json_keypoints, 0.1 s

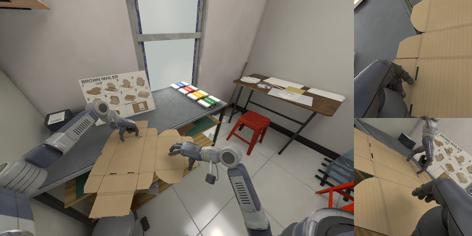R 432 -58 852, 23 36 -90, 51 75 43, 96, tips 20 -15 122, 21 99 126, 4 101 126, -13 102 122, -28 101 104. L 611 208 849, -9 12 -99, -56 81 15, 41, tips 15 -8 124, 15 -85 126, 6 -44 74, -10 -40 66, -21 -39 60. Base. Camera 115 -10 1353, 78 -9 -61, -11 -99 0
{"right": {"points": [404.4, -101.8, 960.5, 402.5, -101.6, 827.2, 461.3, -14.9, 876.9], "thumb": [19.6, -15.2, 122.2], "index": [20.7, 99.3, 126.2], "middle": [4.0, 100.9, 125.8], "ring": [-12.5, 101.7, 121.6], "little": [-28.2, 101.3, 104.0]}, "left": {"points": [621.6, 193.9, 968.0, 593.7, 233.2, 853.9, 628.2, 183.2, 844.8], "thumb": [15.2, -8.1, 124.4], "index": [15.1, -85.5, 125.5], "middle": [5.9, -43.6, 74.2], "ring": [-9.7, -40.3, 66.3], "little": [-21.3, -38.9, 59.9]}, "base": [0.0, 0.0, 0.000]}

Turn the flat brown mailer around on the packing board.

{"right": {"points": [406.1, -101.5, 967.7, 409.2, -96.6, 837.1, 460.2, -18.4, 882.5], "thumb": [-0.4, 7.8, 125.2], "index": [20.8, 101.1, 125.7], "middle": [4.0, 101.1, 125.8], "little": [-28.2, 101.4, 104.2]}, "left": {"points": [623.6, 194.4, 963.7, 594.6, 235.4, 850.2, 630.0, 184.5, 840.2], "thumb": [15.3, -8.0, 124.4], "index": [13.7, -87.4, 125.5], "middle": [6.0, -43.8, 74.7], "ring": [-9.7, -40.3, 66.6], "little": [-20.9, -39.6, 59.9]}, "base": [0.1, 0.1, 0.000]}
